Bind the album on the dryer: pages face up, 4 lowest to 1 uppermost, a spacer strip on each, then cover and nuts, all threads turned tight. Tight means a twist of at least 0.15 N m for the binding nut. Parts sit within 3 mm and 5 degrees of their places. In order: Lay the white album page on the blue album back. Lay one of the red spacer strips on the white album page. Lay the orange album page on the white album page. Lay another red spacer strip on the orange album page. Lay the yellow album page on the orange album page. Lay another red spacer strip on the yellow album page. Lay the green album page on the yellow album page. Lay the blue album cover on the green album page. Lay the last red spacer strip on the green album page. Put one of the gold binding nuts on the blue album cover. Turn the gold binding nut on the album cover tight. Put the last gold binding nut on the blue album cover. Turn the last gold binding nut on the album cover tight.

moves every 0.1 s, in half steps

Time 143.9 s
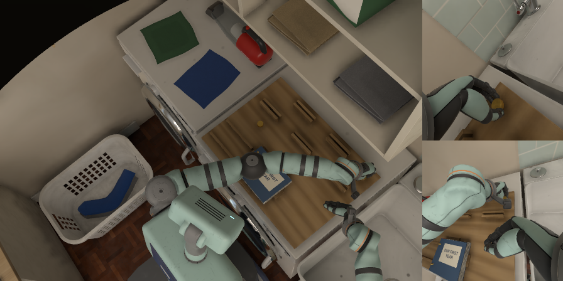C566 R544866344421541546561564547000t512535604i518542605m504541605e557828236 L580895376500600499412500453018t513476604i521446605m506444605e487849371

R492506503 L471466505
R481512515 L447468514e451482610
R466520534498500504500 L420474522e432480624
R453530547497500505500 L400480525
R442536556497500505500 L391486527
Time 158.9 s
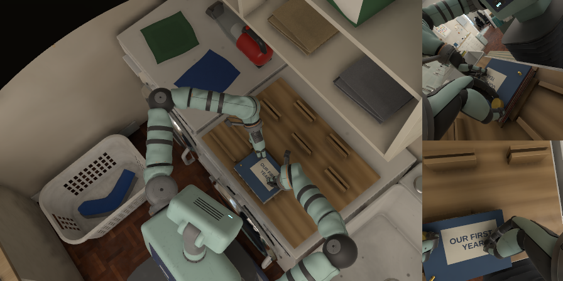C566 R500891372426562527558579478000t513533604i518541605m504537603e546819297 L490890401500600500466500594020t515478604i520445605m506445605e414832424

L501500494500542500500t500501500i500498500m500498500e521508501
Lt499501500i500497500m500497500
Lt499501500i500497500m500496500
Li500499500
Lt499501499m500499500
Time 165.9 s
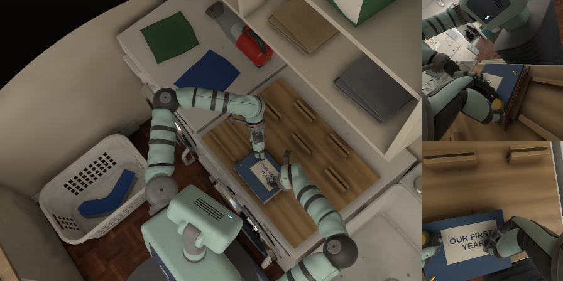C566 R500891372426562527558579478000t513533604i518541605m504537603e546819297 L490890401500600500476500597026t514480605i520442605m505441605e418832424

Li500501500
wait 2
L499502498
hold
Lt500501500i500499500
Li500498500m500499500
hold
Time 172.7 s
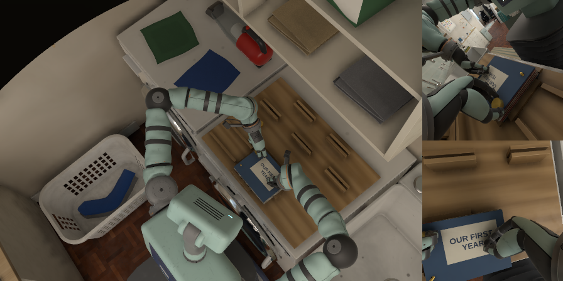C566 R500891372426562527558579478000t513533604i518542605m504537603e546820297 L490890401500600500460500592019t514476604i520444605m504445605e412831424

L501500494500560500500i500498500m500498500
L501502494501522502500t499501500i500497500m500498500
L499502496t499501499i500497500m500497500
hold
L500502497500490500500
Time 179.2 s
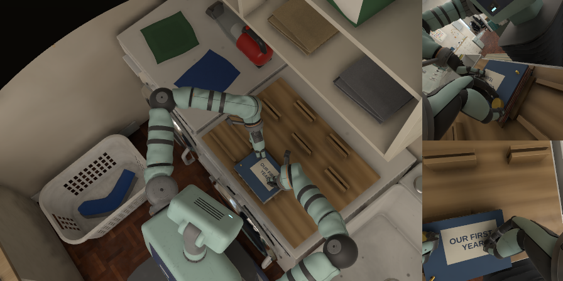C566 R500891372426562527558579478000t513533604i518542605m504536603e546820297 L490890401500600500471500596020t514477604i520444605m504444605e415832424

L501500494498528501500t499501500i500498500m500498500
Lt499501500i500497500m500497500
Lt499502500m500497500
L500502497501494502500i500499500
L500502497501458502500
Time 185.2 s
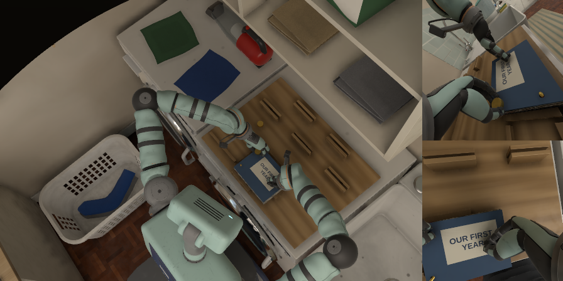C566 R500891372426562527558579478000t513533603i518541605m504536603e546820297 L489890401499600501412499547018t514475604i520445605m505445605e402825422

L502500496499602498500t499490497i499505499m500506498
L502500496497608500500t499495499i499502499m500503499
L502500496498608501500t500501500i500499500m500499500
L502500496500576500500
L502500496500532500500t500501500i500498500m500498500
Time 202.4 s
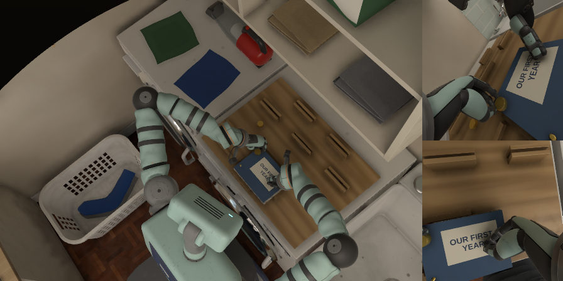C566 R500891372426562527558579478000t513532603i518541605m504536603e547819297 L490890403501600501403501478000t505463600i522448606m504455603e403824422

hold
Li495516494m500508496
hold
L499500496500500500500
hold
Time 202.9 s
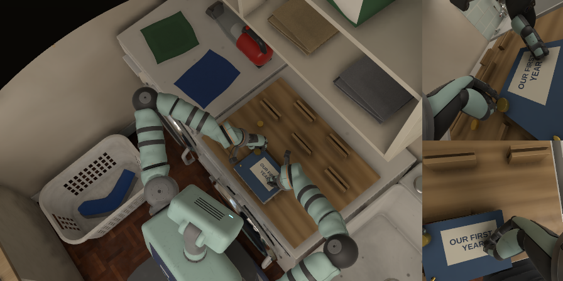C566 R500891372426562527558579478000t513532603i518541605m504536603e546819297 L490889403501600502402502478000t507461600i521450606m504454603e403824421

Lt508488495m501509496
Li497515494m501508496
hold
Lt507493496i497512495m499506497
Lt506506501i498502498m499496500
Lt505520504i500492500m500487502
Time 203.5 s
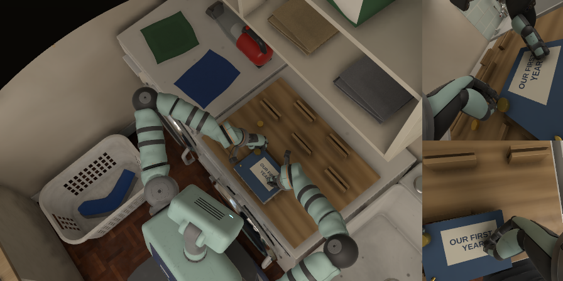C566 R500891372426562527558579478000t513532603i518541605m504536603e546819297 L490889403501600502402502478000t508462599i520449605m505451604e402824421

Lt505523504i500489500m500484502
Lt506524504i500489500m500488501
Lt506519502i500494499m500495500
Lt502507501i500499500
Lt499499500
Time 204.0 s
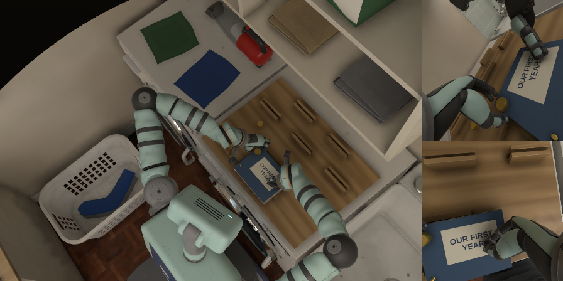C566 R500891372426562527558579478000t513532603i518541605m504536603e546820297 L489889403501600501402501478037t514488604i520438605m505438606e402824421

Lt498495500
Lm500501500
L501504492498488501500
L499508486497470502500
L498508484497448502500
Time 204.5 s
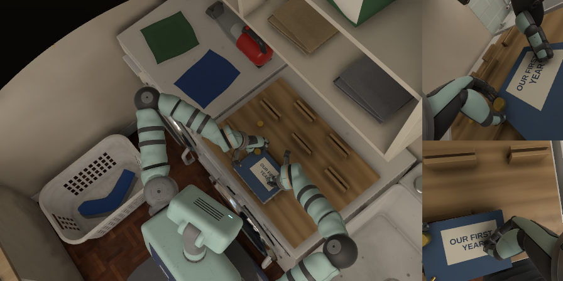C566 R500891372426562527558579478000t513532603i518541605m504536603e546820297 L489890402500600500407500462032t513483604i520439606m505439606e404824422

L501504489498428501500
L502502493500422500500
L502502496501424502500
L502502496501444502500e536486494
L502502496500470500500i500502500m500501500
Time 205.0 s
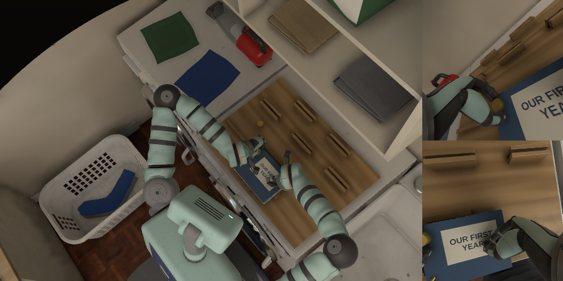C566 R500891372426562527558579478000t513532603i518541605m504536603e546820297 L489890401500600500446500416032t513483604i520439606m505439606e422820421

L500502497500488500500t500496501i500506500m500506500
Li500506500
Lt500495500i500506500m500506500
L501502494t500494500i500507500m500506500
Lt500493500i500502500m500506500
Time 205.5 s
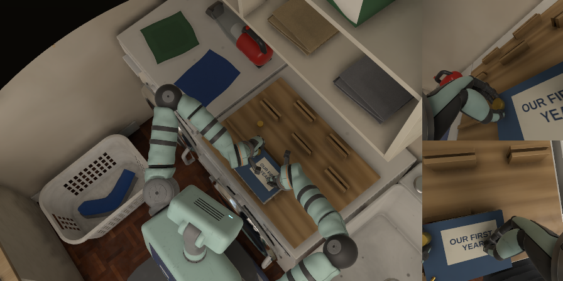C566 R500891372426562527558579478000t513532603i518541605m504536603e546820297 L489890401500600500448500414020t513479605i521446606m505446606e423819420

Lt500499499i499503499m500501499
Lt501490497i499507498m500505498
Lt502481493i498512496m499509495
Lt502475491i498514495m499512494
hold
Li497514495m500511495
hold
L502502496500510500500
L502502496500528500500
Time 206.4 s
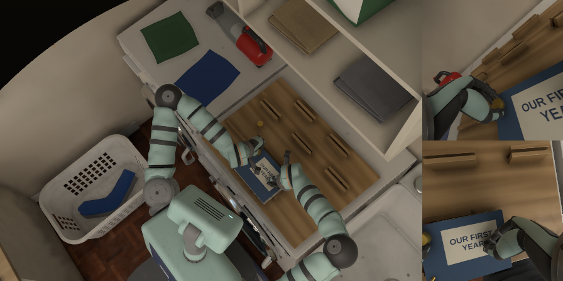C566 R500891372426562527558579478000t513532603i518541605m504536603e546820297 L489890401500600500446500416017t513477604i520447606m505448605e422820421

L502502496500538500500
L502502496500542500500
L502502493500544500500
L502502493498542501500
L504502492498542501500
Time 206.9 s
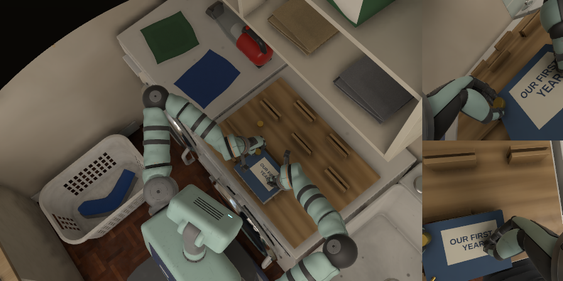C566 R500891372426562527558579478000t513532603i518541605m504536603e546820297 L489890402500600500418500442016t514476604i519446606m505450604e411823422

L505502491500544500500t499477491i499515495m500508496
L504502489500544500500
L503502490498542501500
L503502490498542501500
L503502490500544500500
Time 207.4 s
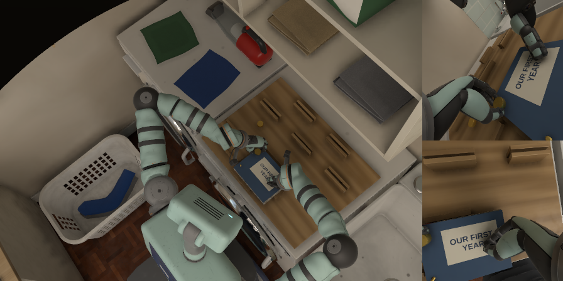C566 R500891372426562527558579478000t513532603i518541605m504536603e547820297 L489890402500600500402500478016t514476604i520446606m505450604e403825422

L503502490500534500500
hold
Lt502479492i498517494m500506497
hold
L501500494500500500500t506480493
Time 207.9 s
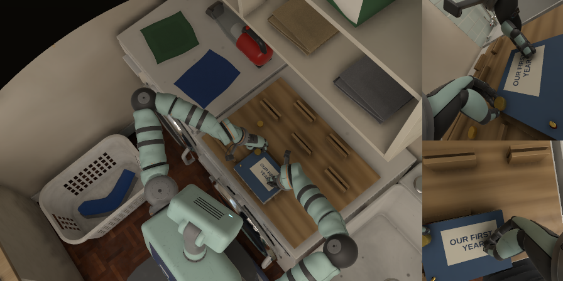C566 R500891372426562527558579478000t513532603i518541605m504536603e547819297 L490890402501600501400501493007t505469602i520447606m505453603e401825422

Lt510484495i497518493m500506498
Lt510485495i498516495m499506498
hold
hold
Lt508489496i496516494m500509496
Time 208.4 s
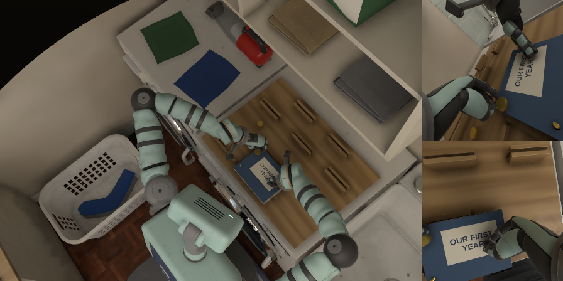C566 R500891372426562527558579478000t513532603i518541605m504536603e546819297 L490890403501600501400501493000t507461600i520448606m505454603e401825421

Lt508490497i496516495m500508497
Lt507499500i498508497m500501499
Lt506514503i500497499m500490501
Lt506522504i500491499m500485502
Lt506524505i500491499
Lt508524505
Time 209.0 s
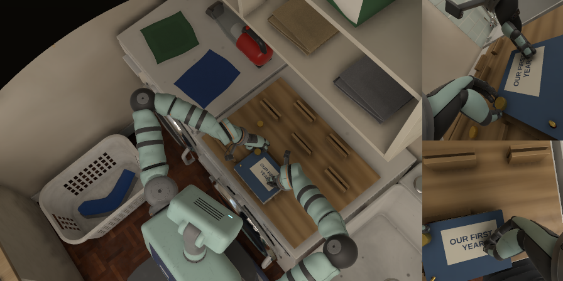C566 R500891372426562527558579478000t513532603i518541605m504536603e546820297 L489890402501600501400501493027t511480604i520440605m505440606e401825421

Lt507515502m501498500
Lt501502500
Lt499496499i500501500
Lt498495500
L501502494498494501500t499496500
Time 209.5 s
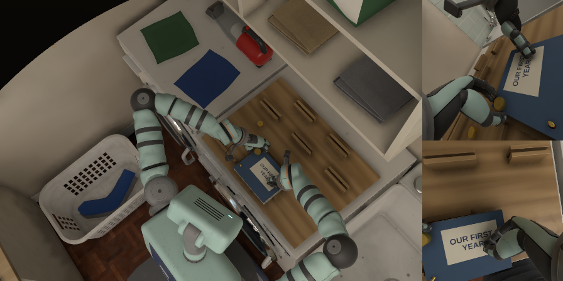C566 R500891372426562527558579478000t513532603i518541605m504536603e546820297 L489890402501600501400501492032t513484604i520439605m506439606e401825422

L501502492498480501500
L501502489498460501500
L501502489500438503500
L502502493501422502500
L502502496500414500500
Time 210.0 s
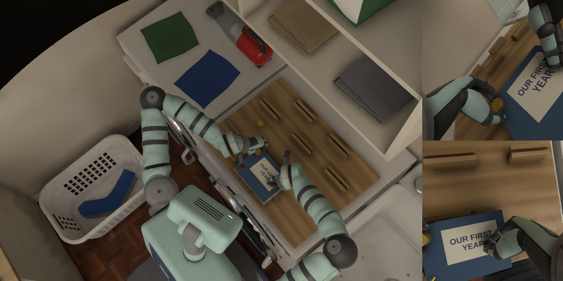C566 R500891372426562527558579478000t513532603i518541605m504536603e546820297 L489890401500600500418500443031t513482604i520439605m506439605e409825422

L502502496500414500500e554484498
L502502496500422500500m499499500
L502502496501434502500
L502502496501460502500
L502500496501482502500t500496500i500503500m500504500
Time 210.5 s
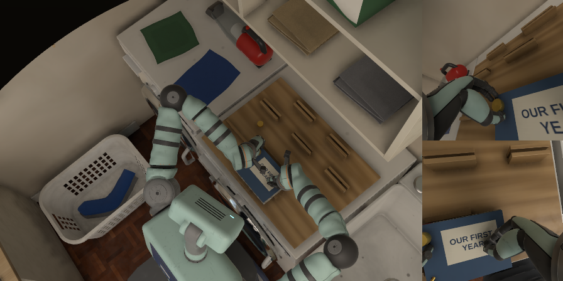C566 R500891372426562527558579478000t513532603i518541605m504536603e547820297 L489890401500600500461500408031t512482604i520439605m505439605e427819420

L499500496t500495500i500504500m500505500
Lt500495500i500504500m500505500
Lt500496500i500504500m500505500
L502502496t500501500i500504500m500505500
Li500504500m500505500
Lm500501500
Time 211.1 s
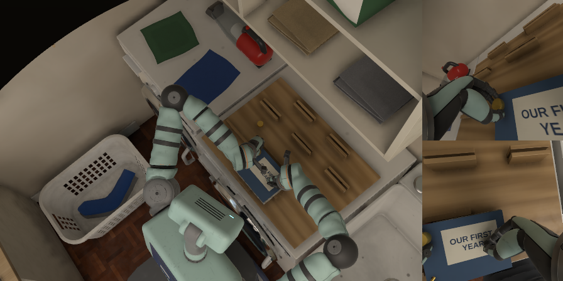C566 R500891372426562527558579478000t513532603i518541605m504536603e547820297 L489890401500600500462500407021t512480605i521446605m505447606e428819419

Lt501491498i499502499m500503498
Lt502482495i498506498m500507496
Lt503474491i498510496m500511494
Li498511496m500511495
Lt502477492
L502500496500506500500
L502500496500522500500
L502500496500536500500
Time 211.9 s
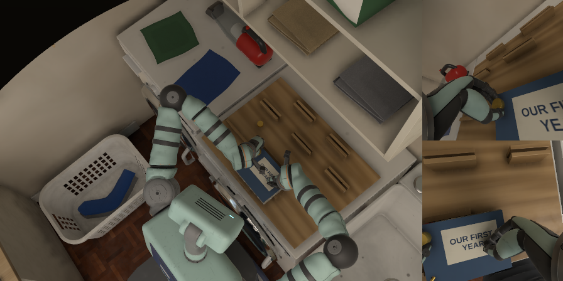C566 R500891372426562527558579478000t513532603i518541605m504536603e547820297 L489890401500600500456500410017t514477604i520446605m506447605e426820420

L502500496500540500500
L502500496499542498500
L503500495499542498500t497477491
L502500493500542500500
L502500493500542500500
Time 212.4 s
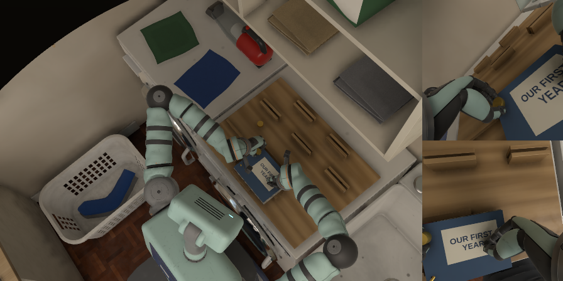C566 R500891372426562527558579478000t513532603i518541605m504536603e547820297 L489890402500600500425500434016t516476604i519445605m505449605e414824422

L504500492500542500500t496478492i499513496m500509496
L505500491499542498500
L506500488497544500500t504480493i499516495m500509496
L504500486498544501500e451504495
L503500485498538501500t510484494i498513496m499506498e462500494
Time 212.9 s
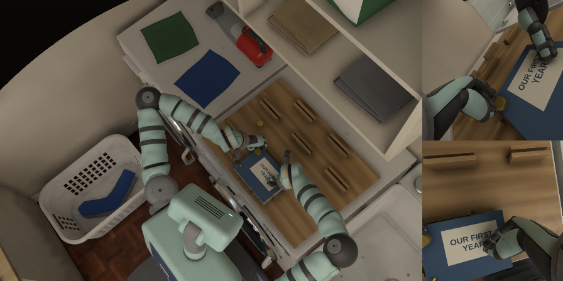C566 R500891372426562527558578478000t513532603i518541605m504536603e547820297 L489890403500600501405500469001t504465601i520447605m505456602e404826422

L502500483497522500500
hold
Lt511485495i499514496m500506498
hold
L501500494500500500500t511484494i498515495m500506497
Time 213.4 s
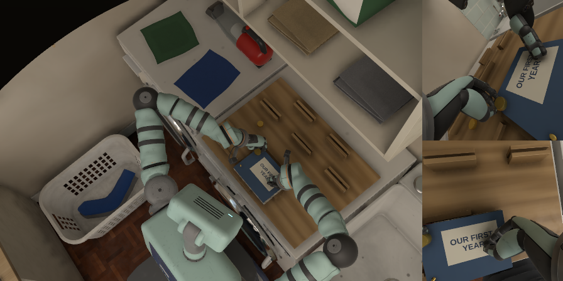C566 R500891372426562527558579478000t513532603i518541605m504536603e547819297 L489890403501600500402501478001t504465601i521447606m505456603e403825422

Lt511483493i497515495m500507496
hold
Li498514495
Lt509488495m499510496
L499500496500500500500
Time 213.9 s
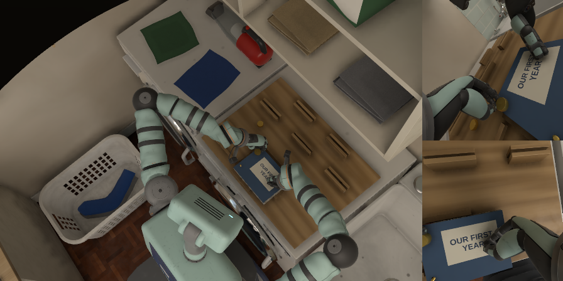C566 R500891372426562527558579478000t513532603i518541605m504536603e546819297 L490890403501600501402501478000t507460600i520449606m506454605e402825422

Lt508488495m498511495
Li497514495
Lt507489494
Lm500510495
Lt506494496i499511496m500507496
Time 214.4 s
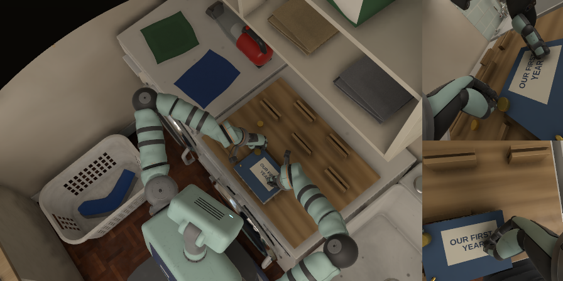C566 R500891372426562527558579478000t513532603i518541605m504536603e546819297 L490890404502600501402502478000t509459599i519451605m505454605e402825422

Lt504507501i500501498m500497499
Lt503521504i500491500m500486501
Lt503525504i501488500m501484501
Lt505527505i500488500
Lt505522503i500494500
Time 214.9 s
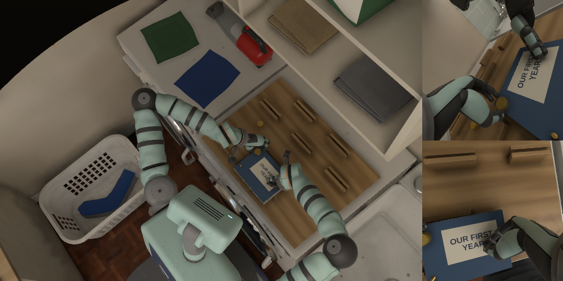C566 R500891372426562527558579479000t513532603i518541605m504536603e546820297 L489890403501600501402502478032t513483604i520439605m505438606e402825422

Lt502508501i500499500m500499500
Lt500498500
Lt499495500i500501500
Lt499495500
L501502492498488501500
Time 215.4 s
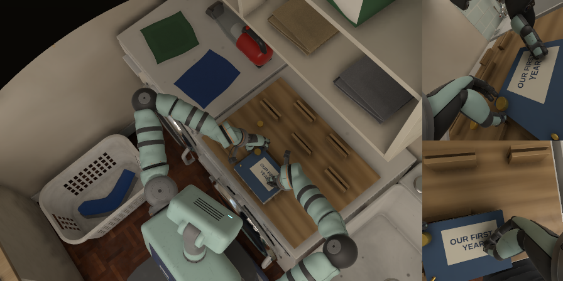C566 R500891372426562527558579478000t513532603i518541605m504536603e546820297 L489890403501600501403501477033t513484604i520439605m505438606e402825422

L500504484498468504500
L499506483500450503500
L500504487500436500500
L502500493500446500500
L502500496500470500500t500501500m500501499
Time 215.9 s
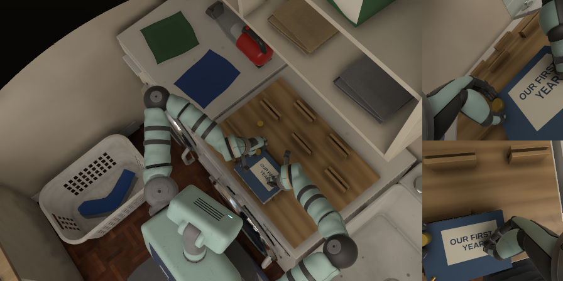C566 R500891372426562527558579479000t513532603i518541605m504536603e546820297 L489890401500600500422500437032t513483604i520439605m505438606e412825423

L500502497500488500500t500497500i500505500m500506499
L501502494500496500500m500505500
Lm500504500
Lt500497500i500505500m500504500
Lt500497500m500505500
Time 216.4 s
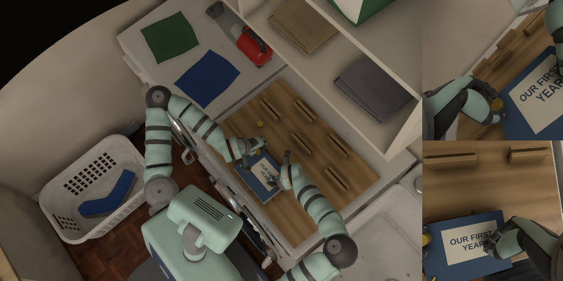C566 R500891372426562527558579478000t513532603i518541605m504536603e546820297 L489890401500600500424500435022t513480604i520444605m505445605e414825423

Lt500497500i500501500
Lt499497501i500499500m500499500
Lt500497500i499503499m500502499
Lt501488497i499509498m500507497
Lt502480493i498513496m500512495
Lt502479492i498513496m499512495
Lt502477492i498514496m499513495
L502500496500510500500
